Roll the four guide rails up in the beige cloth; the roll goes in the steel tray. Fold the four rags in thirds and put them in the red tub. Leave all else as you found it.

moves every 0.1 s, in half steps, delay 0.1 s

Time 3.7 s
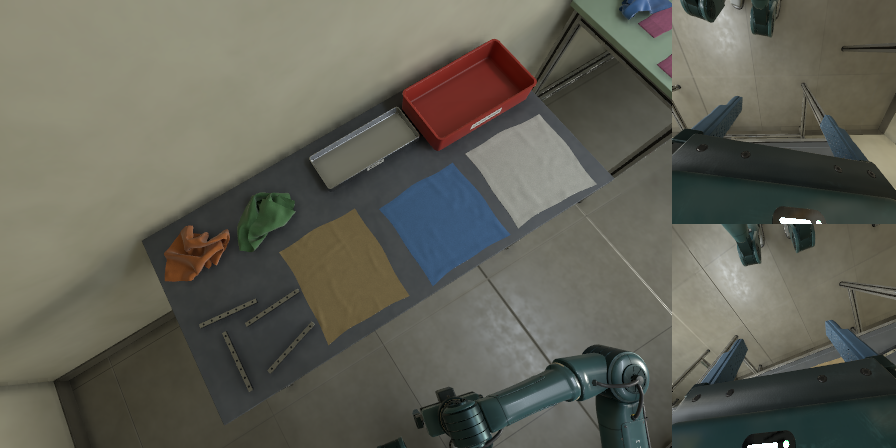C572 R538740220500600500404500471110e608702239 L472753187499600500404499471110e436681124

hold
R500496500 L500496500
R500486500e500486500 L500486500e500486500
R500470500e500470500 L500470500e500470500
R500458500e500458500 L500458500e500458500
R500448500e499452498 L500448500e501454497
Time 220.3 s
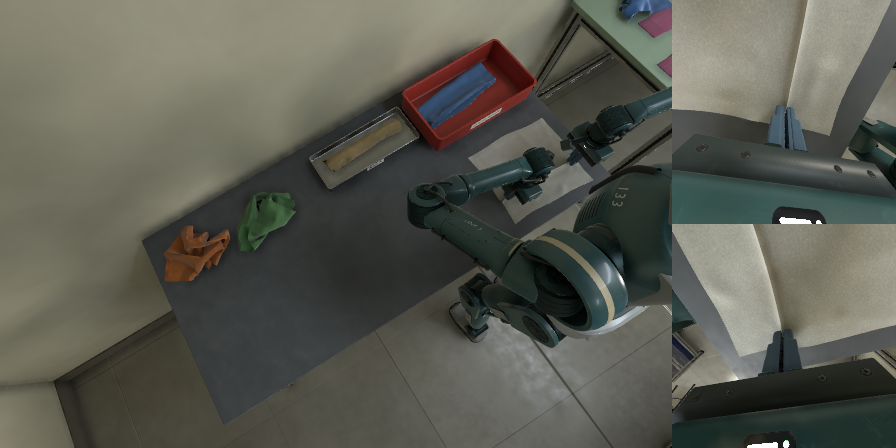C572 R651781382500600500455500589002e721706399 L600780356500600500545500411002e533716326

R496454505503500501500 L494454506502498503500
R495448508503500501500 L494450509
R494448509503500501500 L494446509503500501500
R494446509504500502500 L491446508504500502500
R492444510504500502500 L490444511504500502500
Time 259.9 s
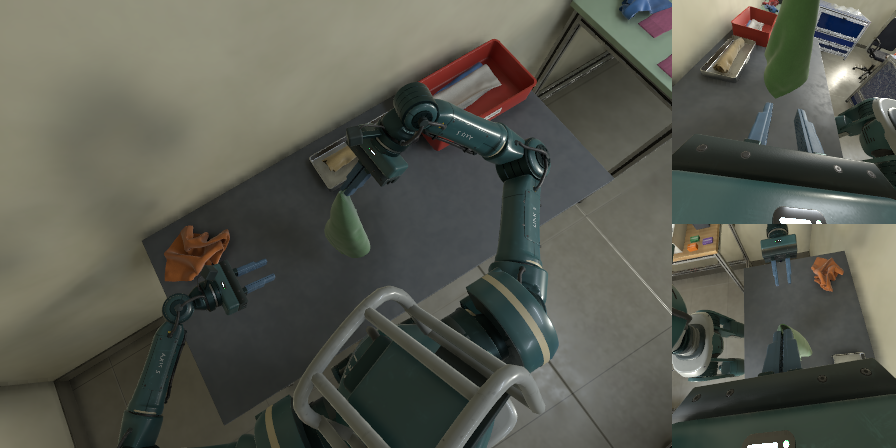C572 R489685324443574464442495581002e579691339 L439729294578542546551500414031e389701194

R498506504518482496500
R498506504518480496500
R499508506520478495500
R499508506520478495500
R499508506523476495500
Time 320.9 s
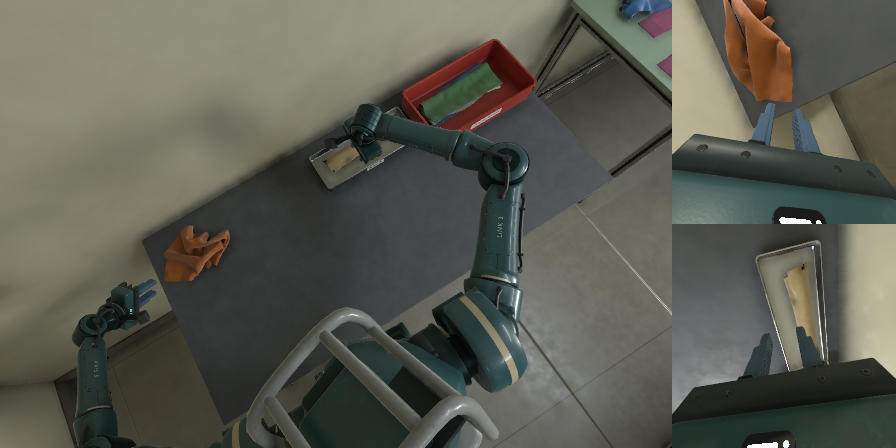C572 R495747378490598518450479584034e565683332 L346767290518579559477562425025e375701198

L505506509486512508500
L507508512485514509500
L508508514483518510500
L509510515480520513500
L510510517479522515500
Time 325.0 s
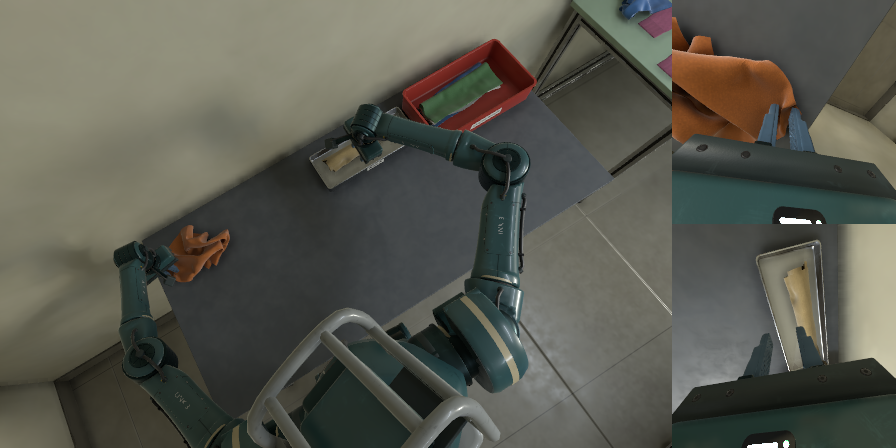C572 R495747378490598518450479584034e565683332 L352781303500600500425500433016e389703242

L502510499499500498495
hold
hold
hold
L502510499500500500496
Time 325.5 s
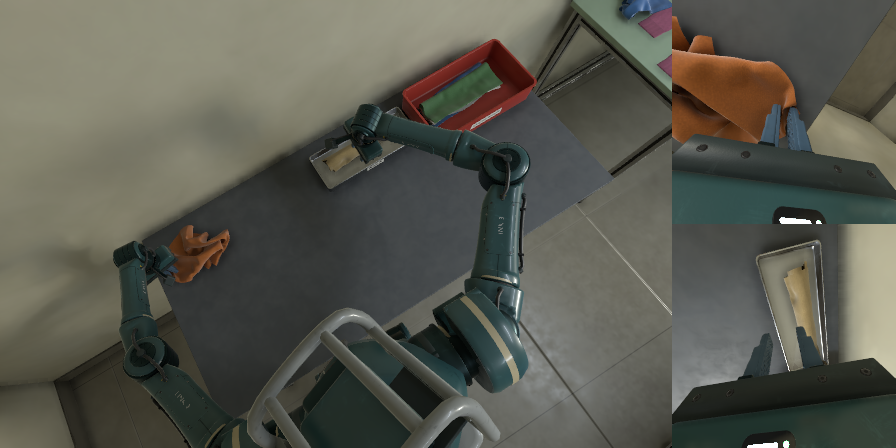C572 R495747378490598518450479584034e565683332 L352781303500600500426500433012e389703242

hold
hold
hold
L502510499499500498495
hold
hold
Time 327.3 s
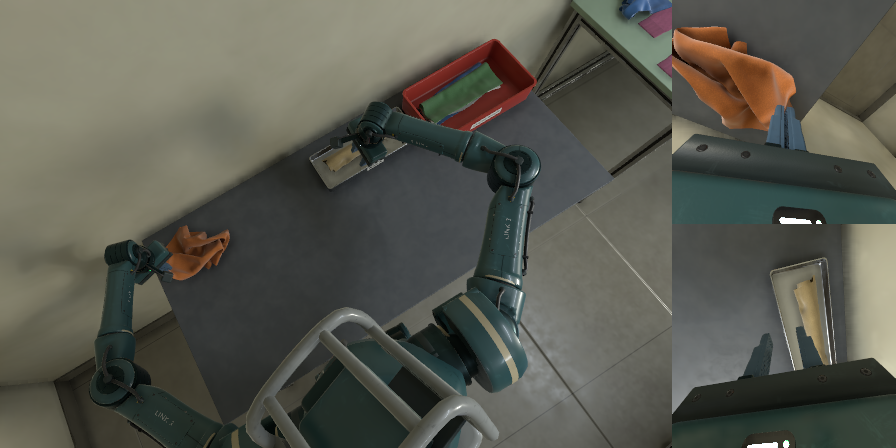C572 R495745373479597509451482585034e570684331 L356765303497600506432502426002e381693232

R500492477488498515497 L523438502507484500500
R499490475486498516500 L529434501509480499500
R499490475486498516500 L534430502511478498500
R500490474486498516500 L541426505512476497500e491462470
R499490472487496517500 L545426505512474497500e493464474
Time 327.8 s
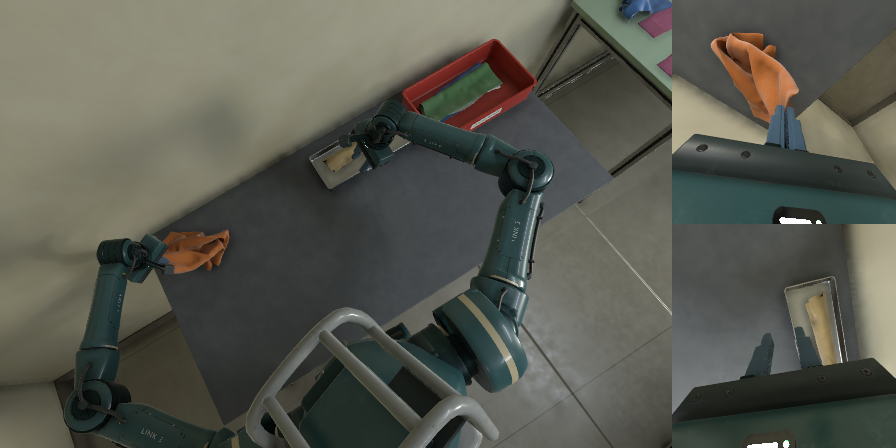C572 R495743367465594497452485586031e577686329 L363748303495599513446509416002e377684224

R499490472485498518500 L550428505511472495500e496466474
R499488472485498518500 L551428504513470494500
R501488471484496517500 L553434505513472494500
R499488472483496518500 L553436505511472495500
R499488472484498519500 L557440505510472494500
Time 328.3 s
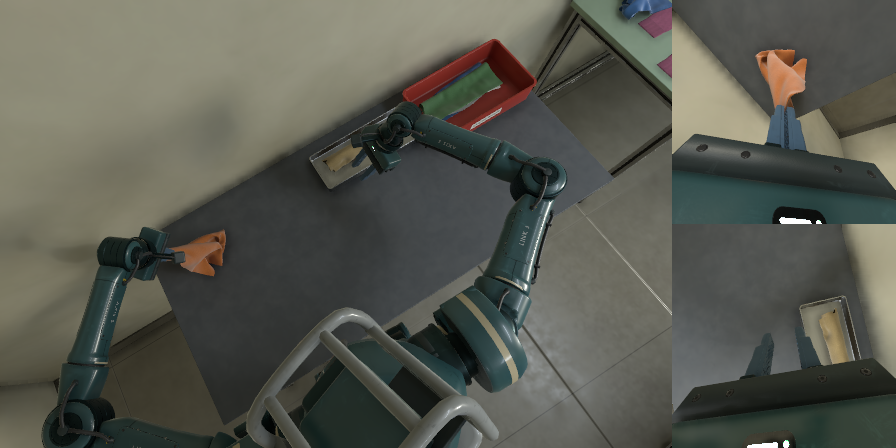C572 R495740359451586484451489587031e583688326 L377729305494597523469520407002e376676218

R501488471485498518500 L561442504510472494500
R501486471485496518500 L566442504510472494500
R501486471484496517500 L570440504511472491500
R500488474484498517500 L573444504511472491500e510468508
R500488474484498517500 L574448506511472491500e513464513
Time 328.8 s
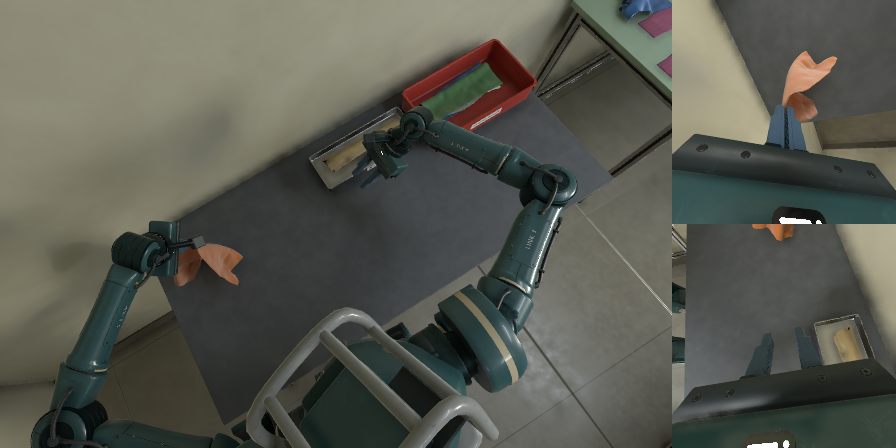C572 R495736352439573471451493587031e588691323 L394713306493595531495531405002e377669217

R500488474485496518500 L575452508509472492500
R500488474487496517500 L575458508509474492500
R501488476486498516500 L572468507509476492500
R501488478488498515500 L568478507507478493500
R501490478490498513500 L566486511506480494500
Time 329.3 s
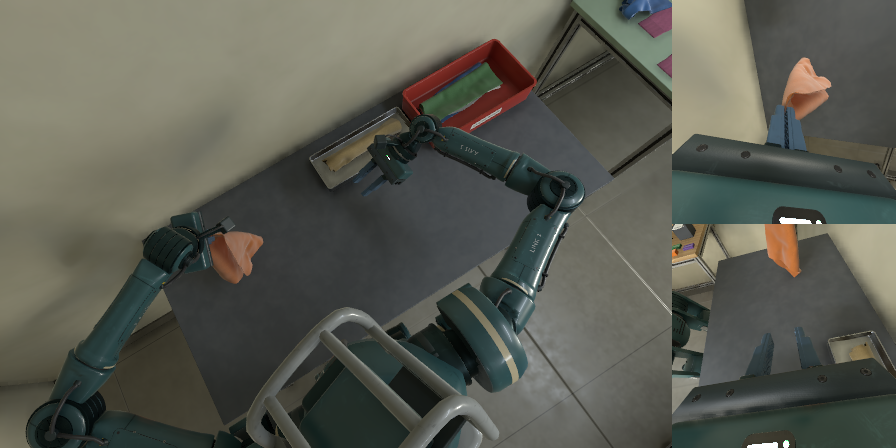C572 R495733345429559461450496586031e592693321 L413703307491592537520538410002e381661222

R500490481490498513497 L567490513506482494500
R501490483488498512500 L568494515506482494500
R501490483490498511500 L570494515505482492500
R501494486492498510500 L568496515505484492500e533476538
R502494487494498509500 L563496515506484494500
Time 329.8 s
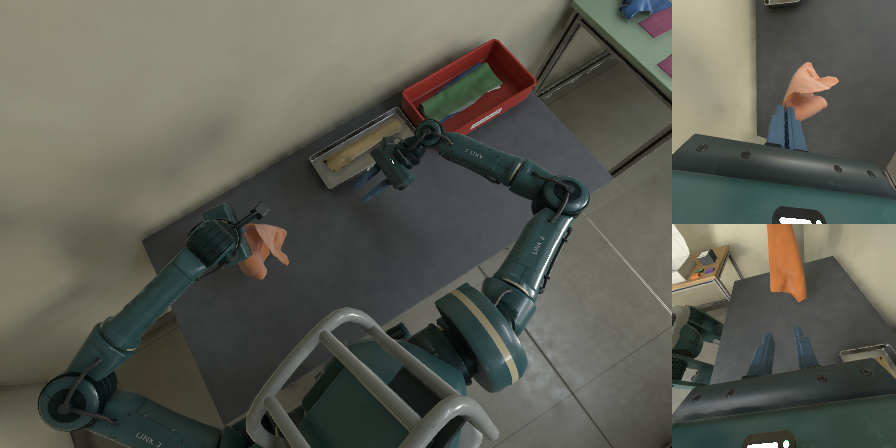C572 R495731340424547455448499586028e595695319 L431700311489591540537541416002e388656232

R501494490494500506500 L558496514504486495500
R500494493496500505500 L550496512504490495500
R500498496 L534498510503492498500
R500500496497498502500 L520500506
L509500504502498499500
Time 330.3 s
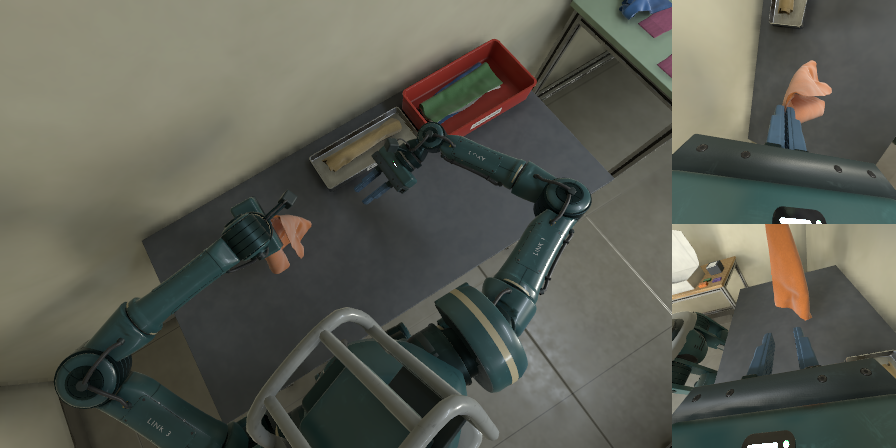C572 R495730338422542453448500585028e596696318 L444700315488590542546542422002e395652240

hold
R500500500
hold
hold
hold
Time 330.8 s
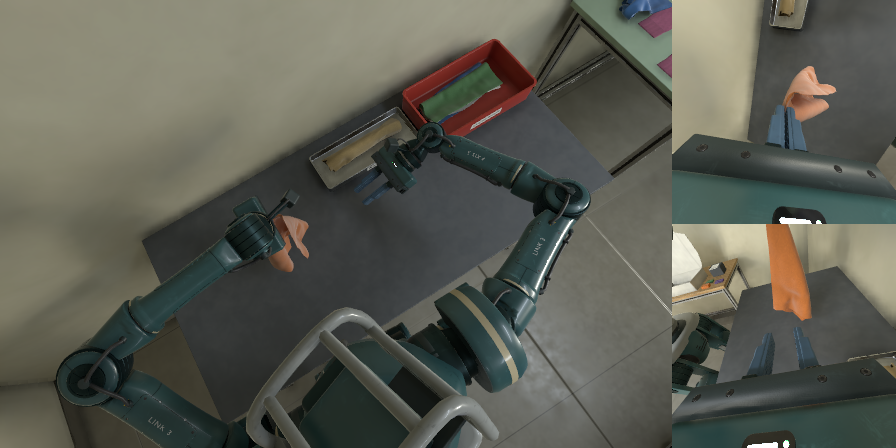C572 R495729338422541452447500585028e596696318 L444700315488590542547543422002e396652241

hold
hold
hold
hold
hold
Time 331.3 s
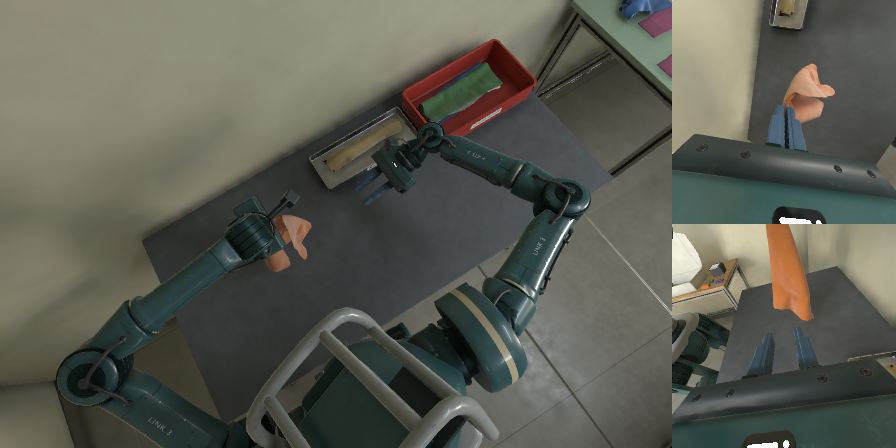C572 R495730338422541452448500585028e596696318 L444700315488590542547543422002e396652241

hold
hold
hold
hold
hold
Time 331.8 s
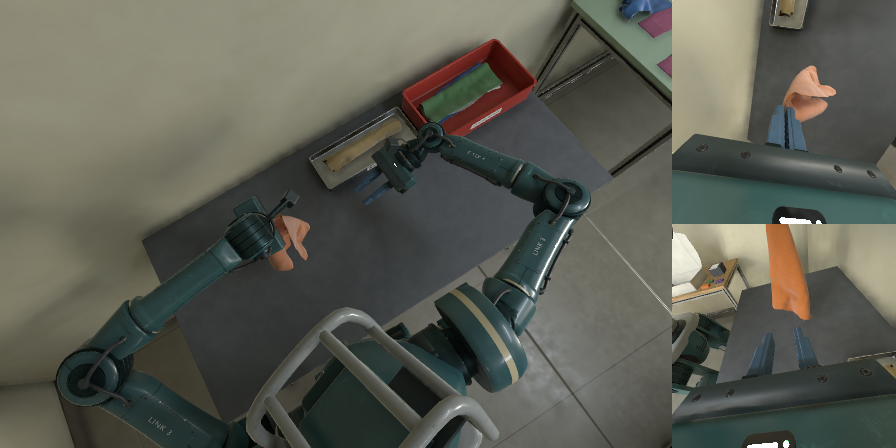C572 R495730338422541452448500585028e596696318 L444700315488590542547543422002e396652241

hold
hold
hold
hold
hold
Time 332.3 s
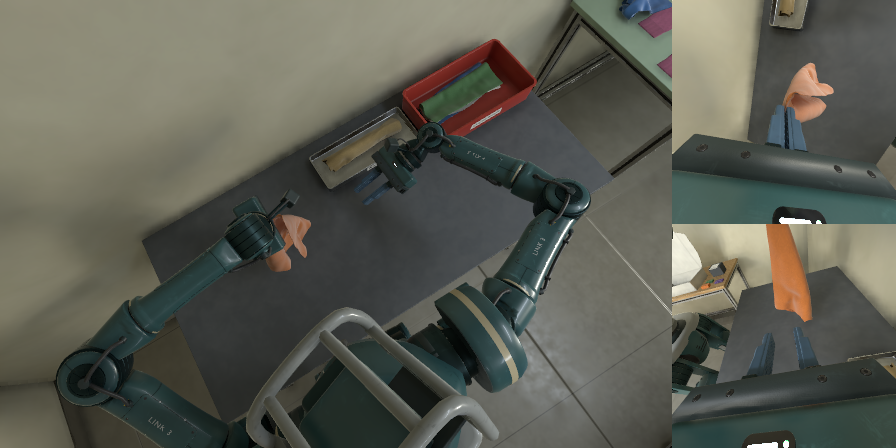C572 R495730338422541452448500585028e596696318 L444700315488590542547543422002e396652241

hold
hold
hold
hold
hold
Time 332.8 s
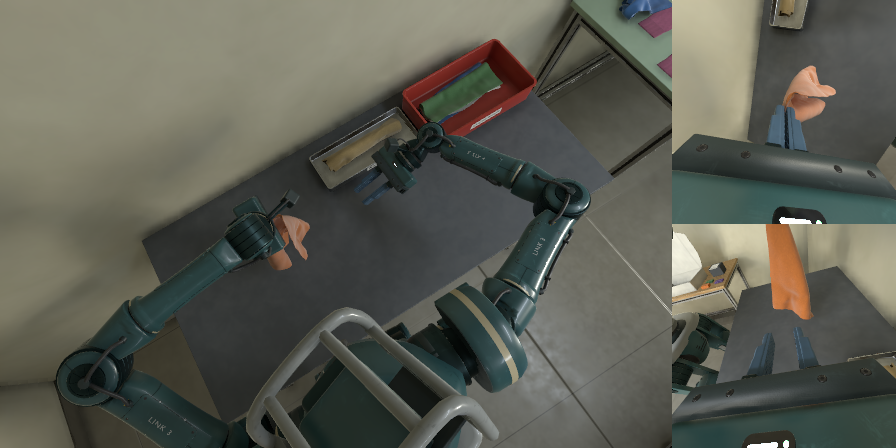C572 R495730338422541452448500585028e596696318 L444700315488590542547543422002e396652241

hold
hold
hold
hold
hold
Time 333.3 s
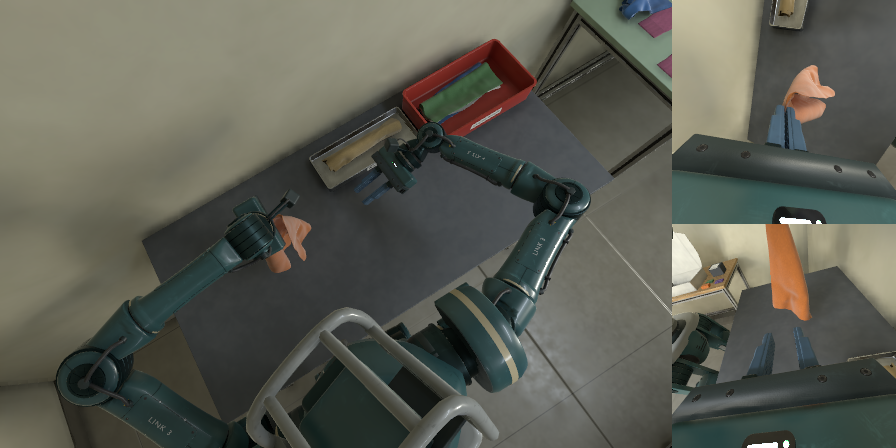C572 R495730338422541452448500585028e596696318 L444700315488590542547543422002e396652241

hold
hold
hold
hold
hold
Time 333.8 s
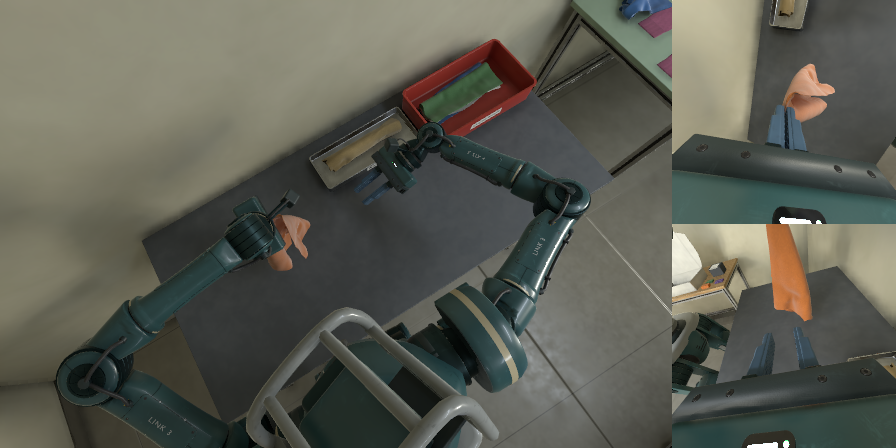C572 R495730338422541452448500585028e596696318 L444700315488590542547543422002e396652241

hold
hold
hold
hold
hold
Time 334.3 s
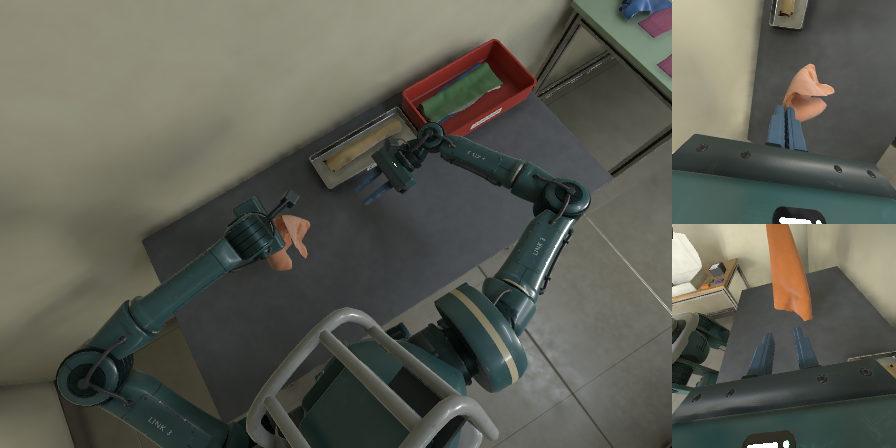C572 R495730338422541452448500585028e596696318 L444700315488590542547543422002e396652241

hold
hold
hold
hold
hold
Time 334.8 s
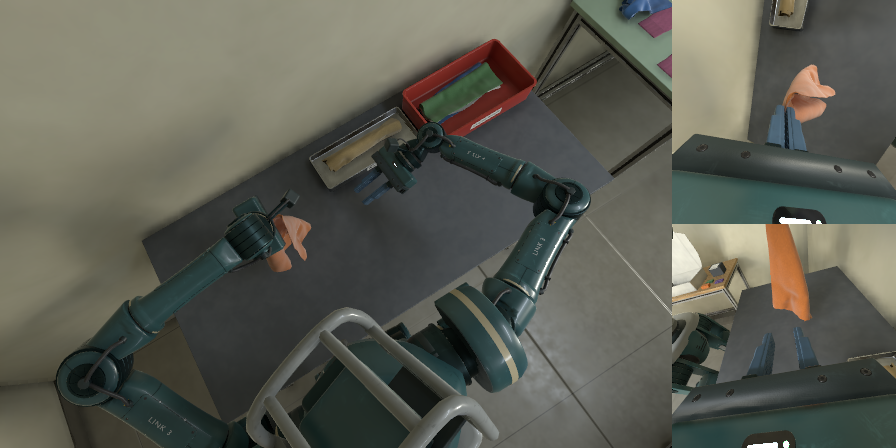C572 R495730338422541452448500585028e596696318 L444700315488590542547543422002e396652241

hold
hold
hold
hold
hold
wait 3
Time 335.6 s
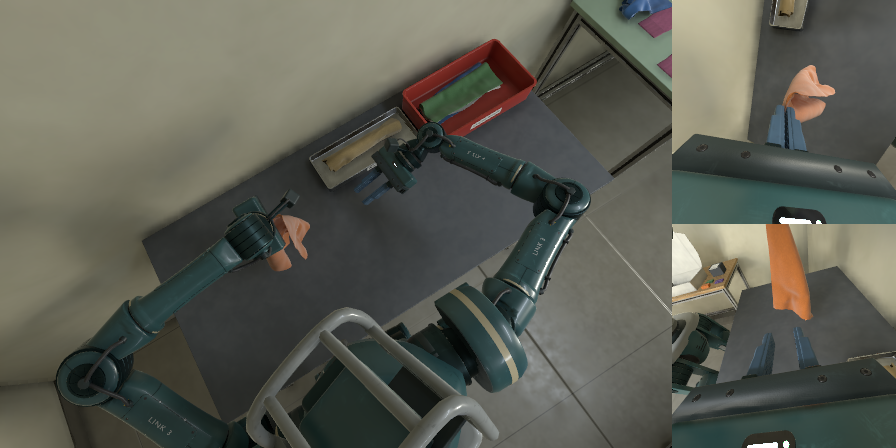C572 R495730338422541452448500585028e596696318 L444700315488590542547543422002e396652241

hold
hold
hold
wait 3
L502498499500498500500
R497502499500502500500 L501500497499494498500
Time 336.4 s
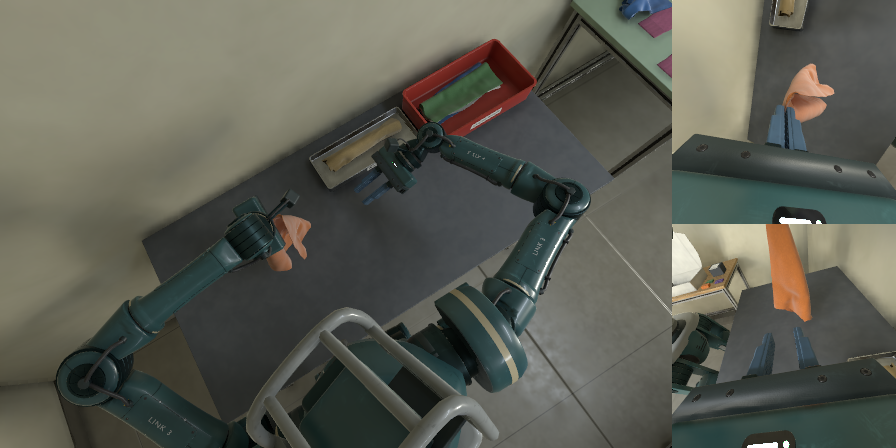C572 R495730338422541452448500585028e596696318 L444700315488590542547543422002e396652241

R495504496500504500500 L501500497500490496500
R491506494500504500500 L499500498500484493500
R489506493500506500500 L498500497501480490500
R486508492501506502500 L500500496501478490500
R488508491501508502500 L501500494500474488500
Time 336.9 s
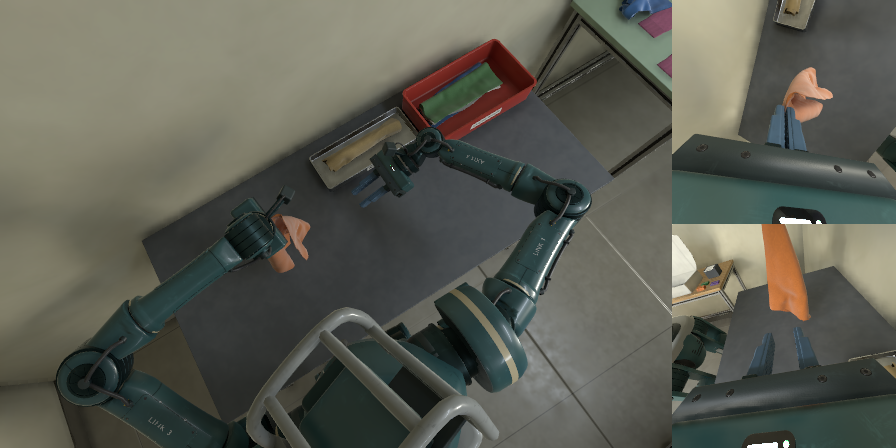C572 R493731337420541455451500587028e596696317 L444700314488591541559540429002e396652241

R485510491500508500500 L501500494502472487500
R485512491498510501500 L500500496502470487500
R481512488498510501500e500498500 L499502494502468487500
R481512488500510500500 L501502494501468486500
R479512489500510500500 L501500494501466486500
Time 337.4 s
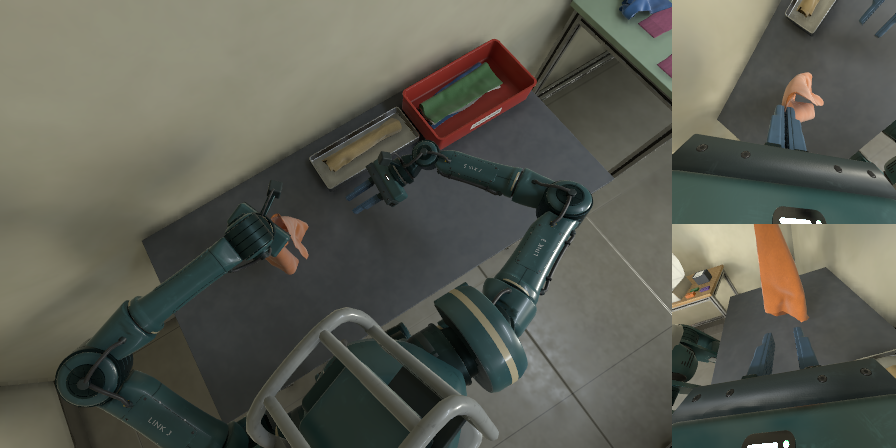C572 R489734334417540462458500591028e597697317 L444700313488591538579532448002e396651241

R480516487500512500500 L499500494501466486500
R480516487501512502500 L500500493502466487500
R478514488501512502500 L500502493503468489500
R478514488498512501500 L501502494503468489500e502490496
R478514488498512501500 L500500496503468489500
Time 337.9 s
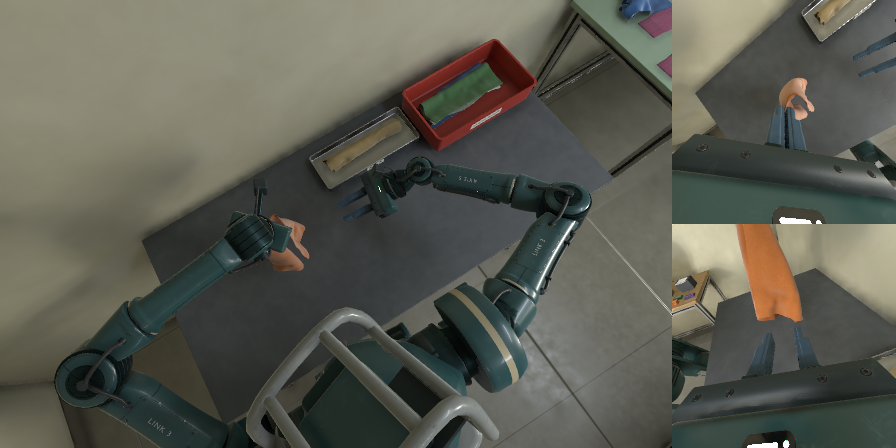C572 R483737330413539471468499595028e597698316 L445700311487592536594522476002e396651241

R477516486500512500500 L501500494503470489500
R477514486500512500500 L501500494503470489500
R478514488500510500500 L501500494503466489500
R480514487500510500500 L500500493503464489500
R481514488500512500500 L500502493503464489500
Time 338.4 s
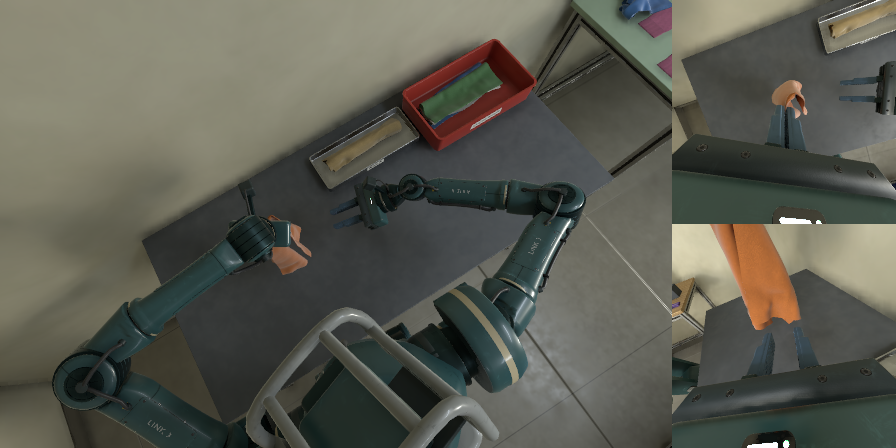C572 R477741327410539480478500597028e596699317 L445700310486593535599513505002e397649240

R481512488501512502500 L500502493503462489500
R481512488501510502500 L500500493503462489500
R484514489498508501500 L500500493504464491500
R485510491498508501500 L501500494504466491500
R487510490500508500500 L501500494503466489500
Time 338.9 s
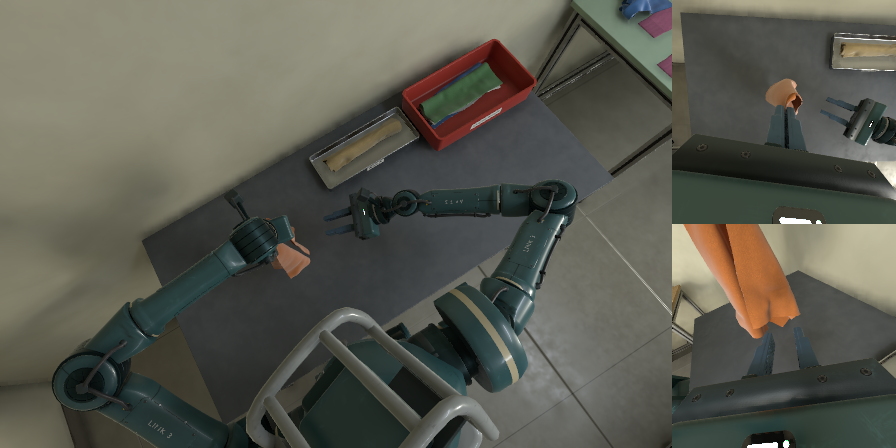C572 R472745324408538488487500599028e593700319 L445700308484593533592503538002e398648240

R489508493500508500500 L501500494501468490500e506490499
R490508495500506500500 L501502494502472492500
R491506494500504500500 L502500496501478494500
R492506495500504500500 L500500496501480494500
R493504497 L501500497501486494500
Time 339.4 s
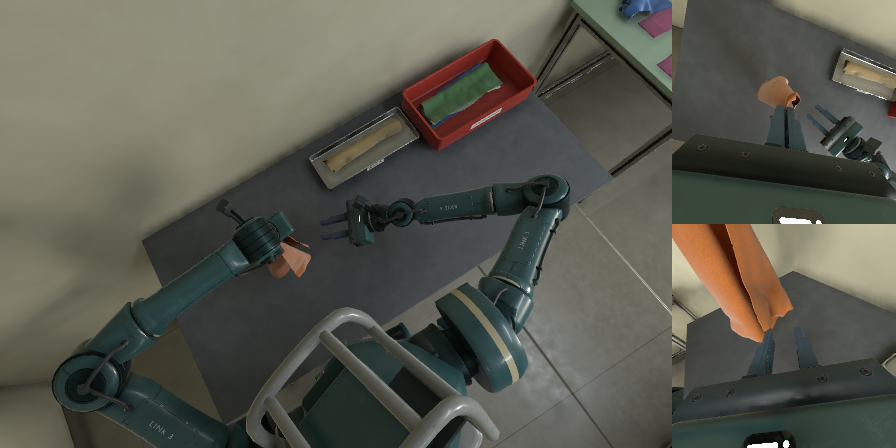C572 R469747322408538493492500600028e590698321 L445700306483594530580495560002e399646240

R496502498500502500500 L501500497501492497500
hold
L500500500500498500500
hold
hold
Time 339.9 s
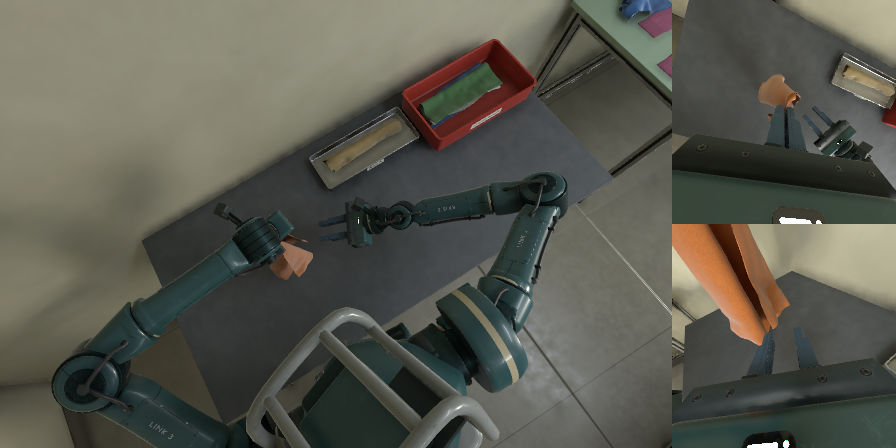C572 R469747321407538494494500600028e589697322 L445700306483594530576493564002e399646240

hold
hold
hold
hold
hold
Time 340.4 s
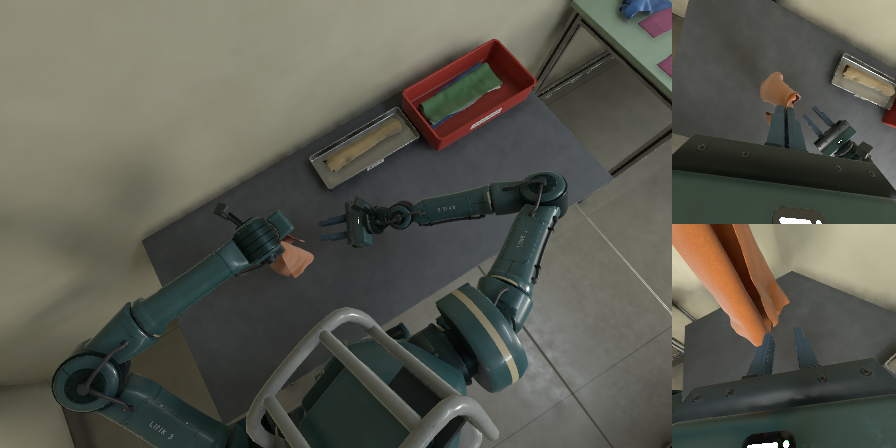C572 R469747321408538494494500600028e589697322 L445700306483594530576493564002e399646240

hold
hold
hold
hold
hold
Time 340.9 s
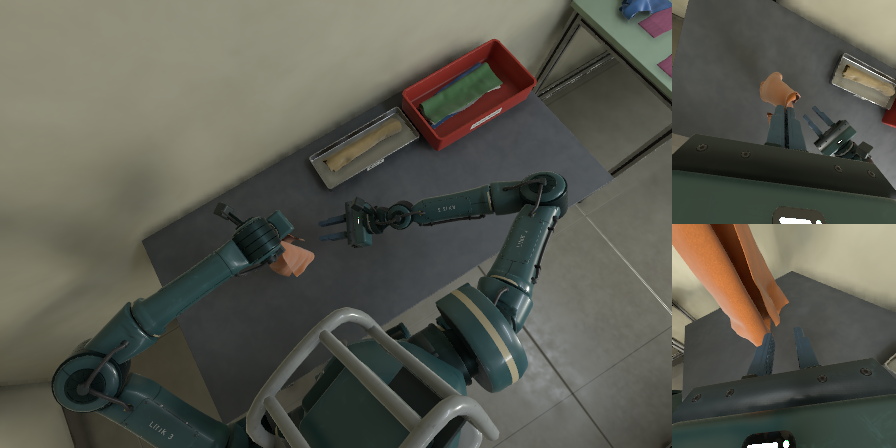C572 R469747321408538494494500600028e589697322 L445700306483594530576493564002e399646240

hold
hold
hold
hold
hold
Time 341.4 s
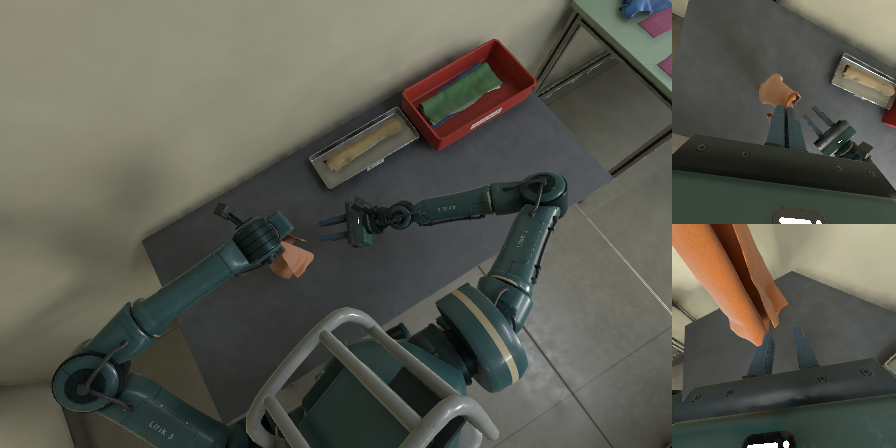C572 R469747321408538494494500600028e589697322 L445700306483594530576493564002e399646240

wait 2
R494504499
R490506495
R485510491
R481512488500500500497
R478512488500500500497
R477512489
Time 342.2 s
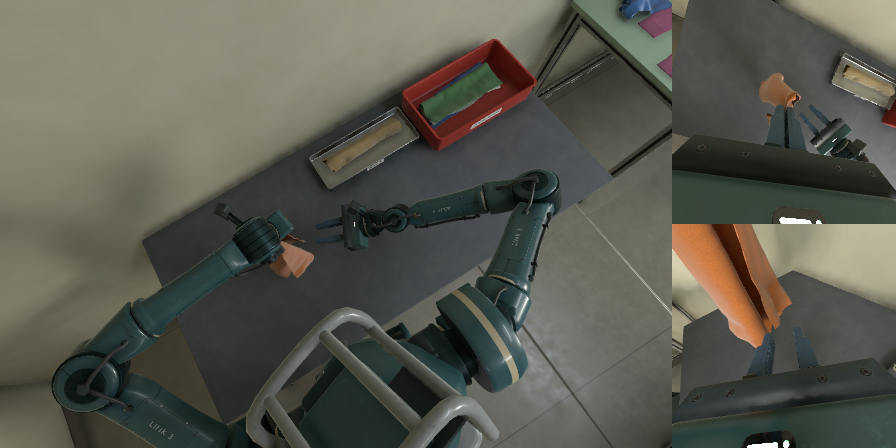C572 R466749320407538494494500600025e585698324 L445700306483594530576493564002e399646240

R473512491
R471514492
R469514496
R467514497
R471510499
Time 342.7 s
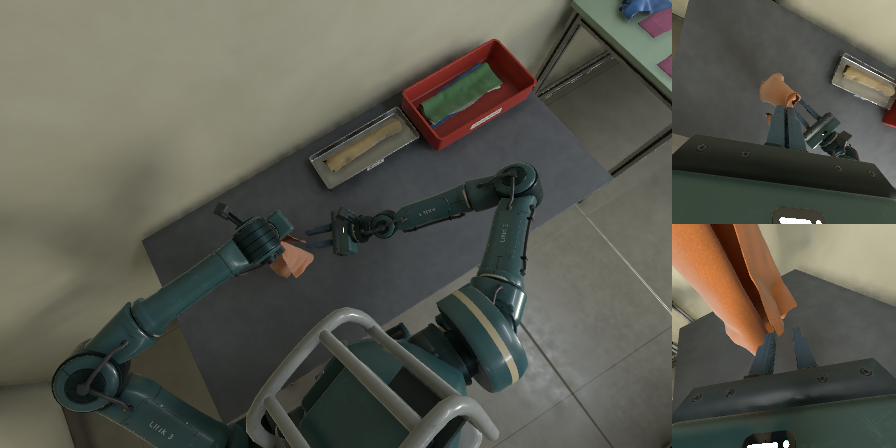C572 R458752317407538494494500600025e576698328 L445700306483594530576494564002e399646240

R481508500
R491504501
hold
hold
hold
R500500500500500500495
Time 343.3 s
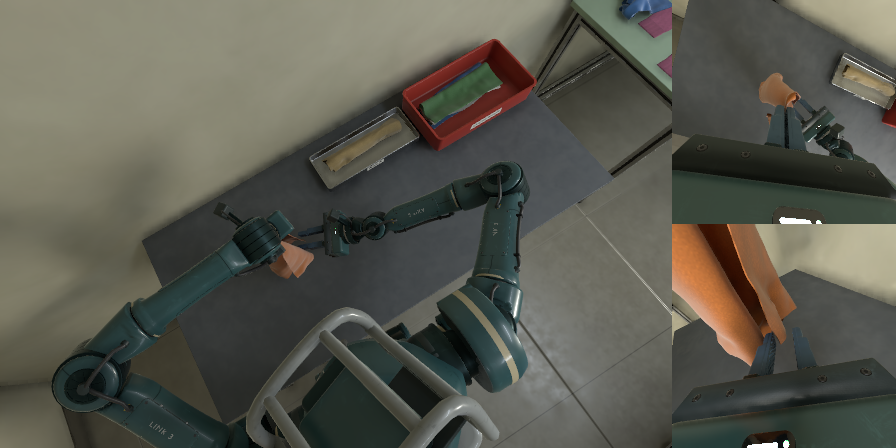C572 R454754317407538494494500600025e571699330 L445700306483594530576493564002e399646240

hold
R500500500500500500494
R499500498
R499500498500500500496
hold
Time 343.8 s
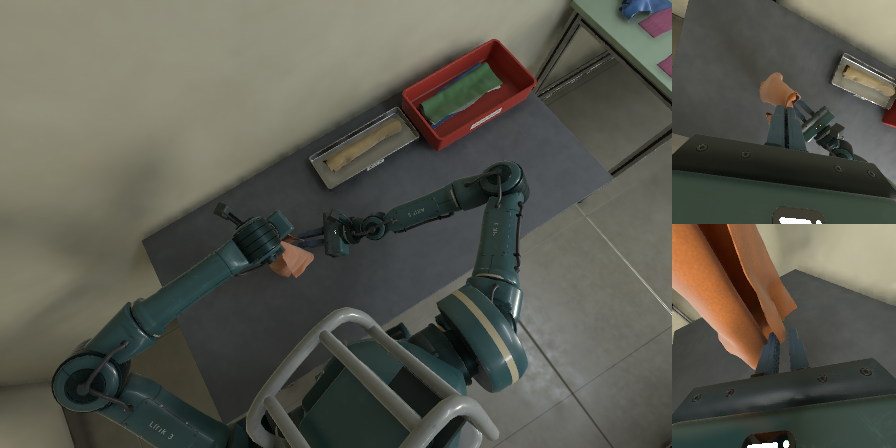C572 R454754317407538494494500600010e571699330 L445700306483594530576493564002e399646240

R499502498500500500497
hold
hold
R498500501500500500495
hold
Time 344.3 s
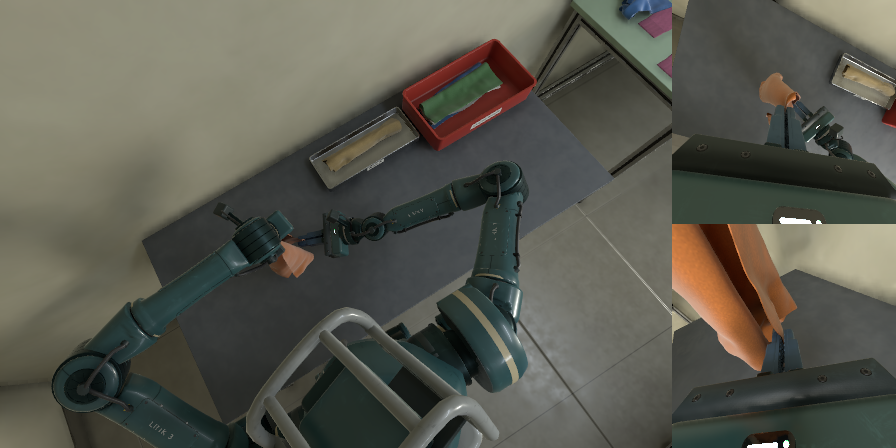C572 R454754317407537494494500600002e571699330 L445700306483594530576493564002e399646240

hold
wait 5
R506496501501498497500 L499502498500504500500
R512492504501496494500 L500502496498510501500
R518486506500496493500 L500502493497516502500
R523484507501494490500 L500504493496518500500
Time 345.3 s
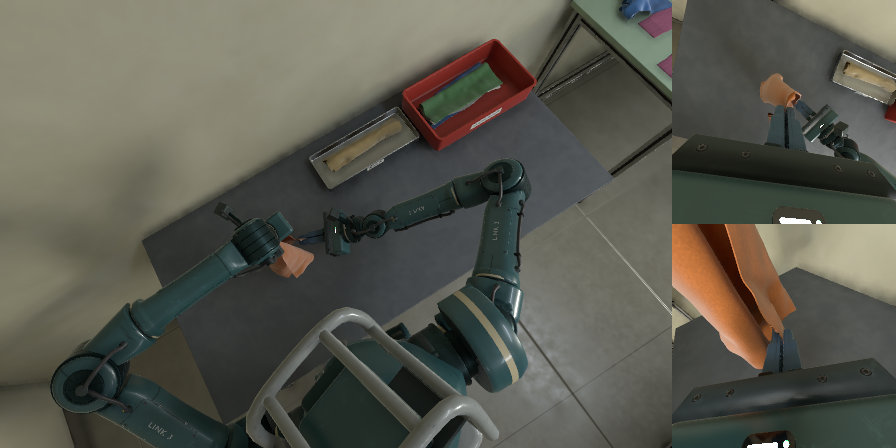C572 R455753318409540493492499600002e571697330 L445701305484594530579494561002e398646240

R526482508502492487500 L499506491496522500500
R528480507501490486500 L500506488494526501500
R529476505501490486500 L502506487495528503500
R532474506502490485500 L502508487495530503500
R531474504504490483500 L499508487496530500500
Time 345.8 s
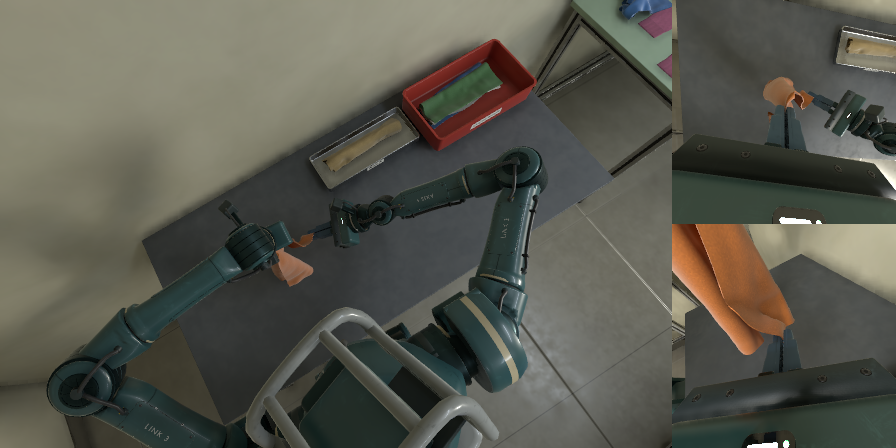C572 R462748319414550487485500599002e574684330 L445702303489595528591498541002e396649238

R530474503504490483500 L499508484496532500500
R529474501502490485500 L499508484496532500500
R529476501502490485500 L499508484496530500500
R525476499502490485500 L499510484496530500500
R522474498505490485500 L499508484498530501500
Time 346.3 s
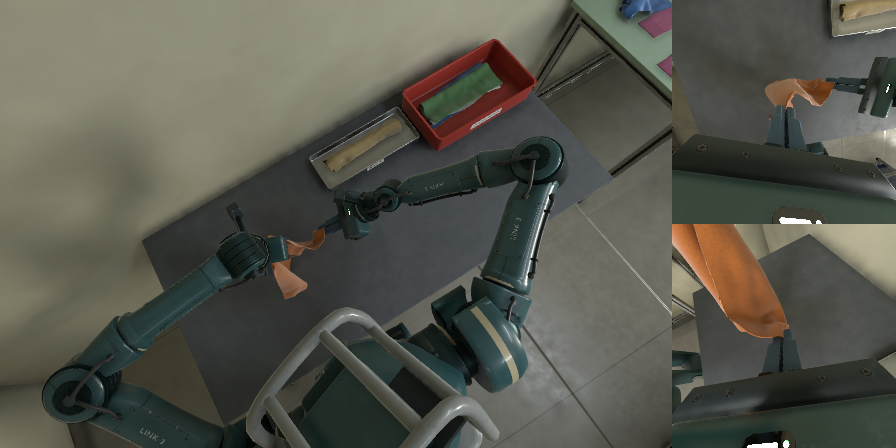C572 R471741320424562481476500597002e577670327 L445705299496596527599500514002e391653235

R522474494505490485500e506466487 L500508481498528501500
R524474493505488485500e513476487 L499510479497528499500
R525472491505488485500e518484487 L500512477497530499500
R526472489505490485500e518486487 L500512477499530498500e484512477
R526470484505490485500e518488487 L499512475499532498500
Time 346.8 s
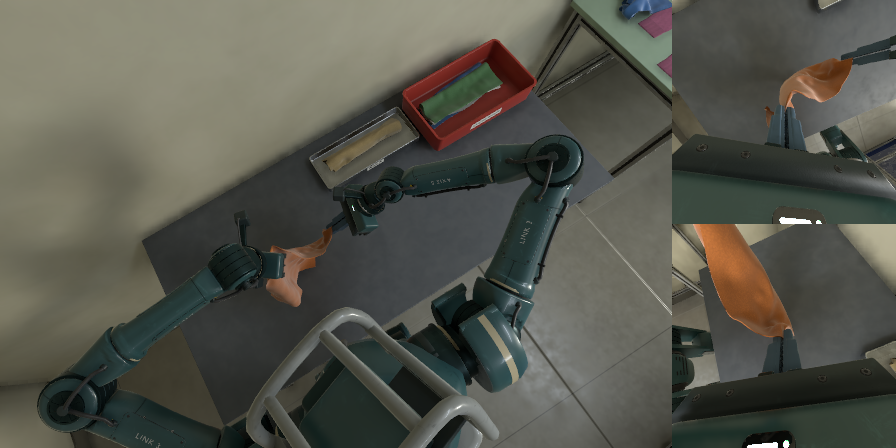C572 R477734318435573478467499594002e579661324 L445707293503597525599500487002e387657232

R526470484505488485500e517492490 L498512473497532499500
R527472483505488485500e515496491 L499514472497532499500
R524474483505490485500e512498493 L500512474499530498500
R522476479507492484500e509498495 L500512474499530498500
R520478479507492484500e505498497 L500512474499530498500
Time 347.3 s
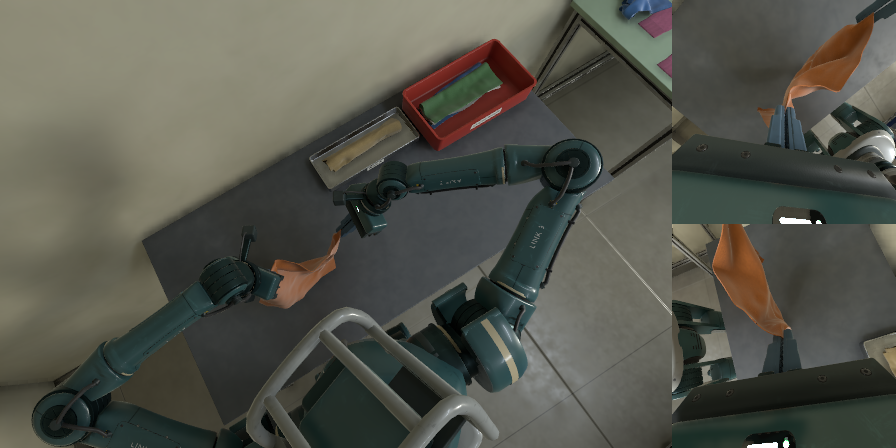C572 R484726314447582476459500591002e584660321 L445711286511597522591499460002e383661226

R521478477508492486500e502496496 L501514471499530498500
R520478476508494486500e501488494 L503514470499532498500
R523480472508494483500e495476491 L504514469502534499500
R525480468509494480500 L503514467502536499500
R525480468508492483500 L504514465503536498500
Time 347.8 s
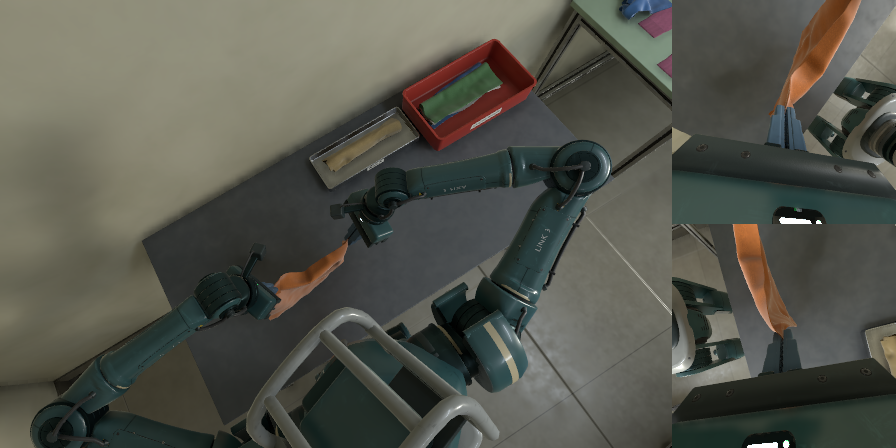C572 R489720308461590480453499589002e584657319 L446714279518597518576498435002e379666221

R523482469508494483500 L505514466503534498500
R523484472507494484500 L505514471503530498500
R519486477506496487500 L503512475502526499500
R513490483505496492500 L503508482502520499500
R509494488503498493500 L503504489502512499500
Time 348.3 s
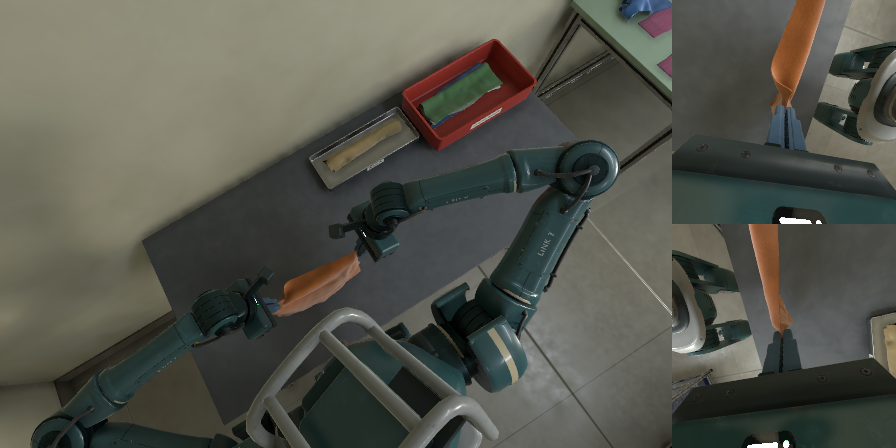C572 R495716300474596485450500586002e583650316 L447718271523596515555500416002e377671215

L501502494
L501500497500502500500
hold
hold
hold
